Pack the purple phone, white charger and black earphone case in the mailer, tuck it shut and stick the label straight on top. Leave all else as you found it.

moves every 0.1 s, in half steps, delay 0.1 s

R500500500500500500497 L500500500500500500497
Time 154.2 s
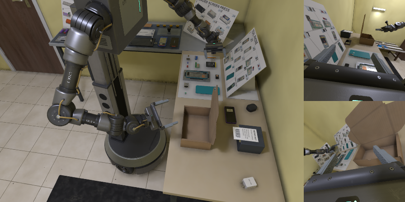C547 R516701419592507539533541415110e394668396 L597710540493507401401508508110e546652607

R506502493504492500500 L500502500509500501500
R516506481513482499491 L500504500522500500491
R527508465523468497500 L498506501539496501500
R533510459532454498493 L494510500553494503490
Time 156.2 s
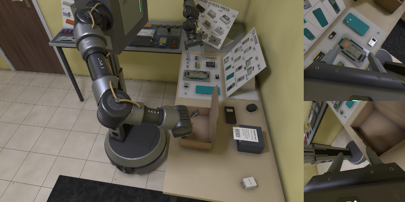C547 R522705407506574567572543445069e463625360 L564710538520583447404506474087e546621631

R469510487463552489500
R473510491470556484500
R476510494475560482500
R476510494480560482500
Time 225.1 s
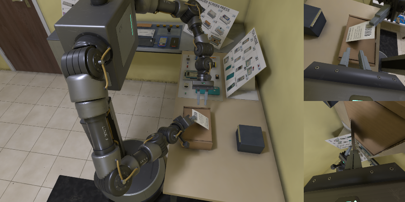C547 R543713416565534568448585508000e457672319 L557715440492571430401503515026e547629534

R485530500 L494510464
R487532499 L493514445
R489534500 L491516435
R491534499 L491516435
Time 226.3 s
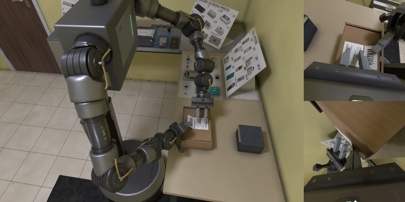C547 R538725417565533568448585508000e454676323 L554725417492571430401503515026e548640513

L500514496
R502500499501500502500
R500502500
R500502500
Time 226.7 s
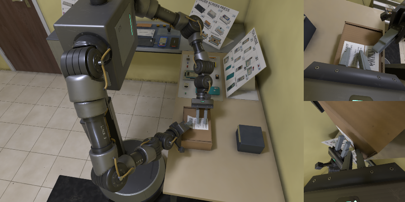C547 R539724417566533568449586508013e454676323 L554726416492570429401503515026e547641512

hold
R493500492
R482494477
R474486461500500500507
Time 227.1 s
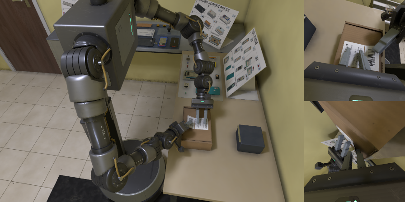C547 R538724417565534568448585508014e454676322 L554726416491570429401503515026e547641512

R468478452e485480467
R468466442500500500532 L495506498
R469454428 L485492500
R471450428500500500529 L468486502
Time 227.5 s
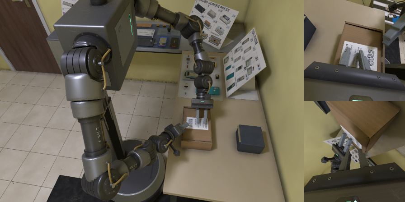C547 R532718408565534568448585507031e448670313 L553726416492570429401503515025e547641512

R472456440 L454486503
R482470460502500499500 L449498507e492500544
R493488481 L459512506
L477522501
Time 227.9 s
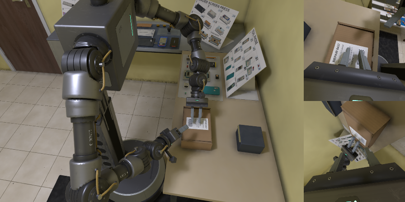C547 R526709396565534567448585507060e443659302 L545724417492571430401503515026e547641515

L489528500
L496522500
L497516499
hold
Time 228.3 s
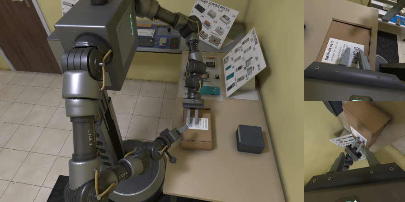C547 R526708395565534568448585508060e443659301 L542726418492570429401503515026e545643516

hold
hold
hold
L498494505
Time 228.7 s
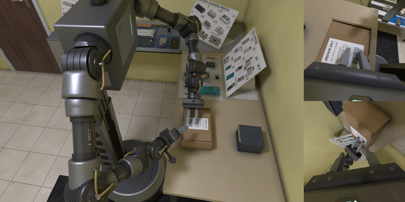C547 R526708395565534568448585508060e443659301 L542726418492570429401503515026e545643516

L498474512504500500513
L496454532
L490450562500500500525
L484452579
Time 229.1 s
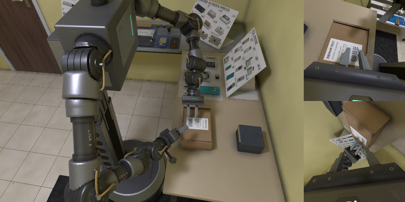C547 R526708395565534568448585508060e443659301 L541721421492571430401503515026e547640520

L484454584500500500522
L484458579
R500504496 L487462574500500500507e469452605
L488468561
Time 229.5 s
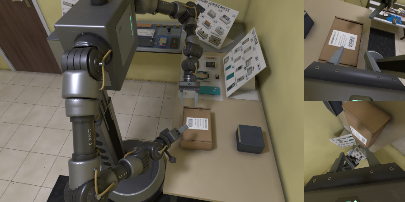C547 R526708396565534568448585508060e443659301 L538711438492571430401504514063e544632538

L491476547
L493488526
hold
hold
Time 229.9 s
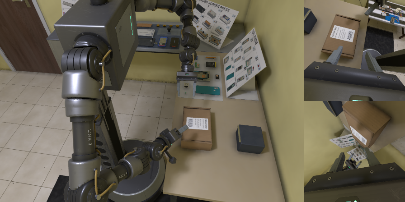C547 R526708395565534568448585508060e443658301 L536706449493571429401504514070e541626549

L500504496
hold
hold
hold
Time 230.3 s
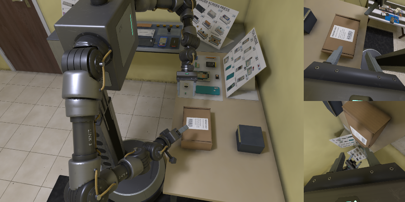C547 R526708395565534568448585508060e443658301 L536706449492571430401504514070e541626549

hold
hold
hold
hold
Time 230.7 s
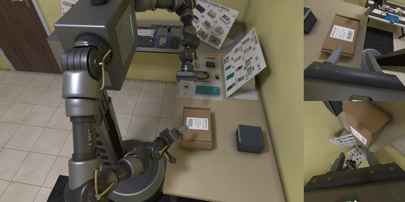C547 R526708395565534568448585508060e443658301 L536706449492571430401504514070e541626549

hold
hold
hold
hold
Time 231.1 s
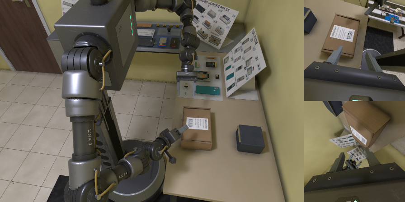C547 R526708395565534568448585508060e443658301 L536706449492571430401504514070e541626549

hold
hold
hold
hold
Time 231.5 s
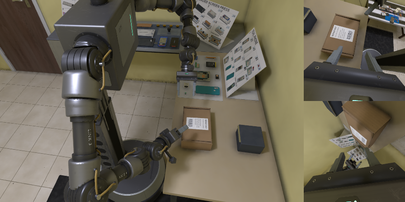C547 R526708395565534568448585508060e443658301 L536706449492571430401504514070e541626549

done
